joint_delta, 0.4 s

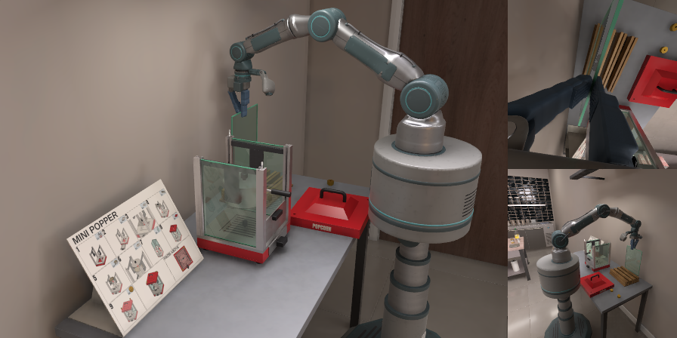R joints -5 55 60 0 65 -95, 744 70 338, 0 0 -100, -98 -18 0, 3. Torso joints 310. Base. Camera -589 1619 959, 59 -71 -39, -77 -64 0

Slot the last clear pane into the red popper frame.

R477405562492534526497 B500500500
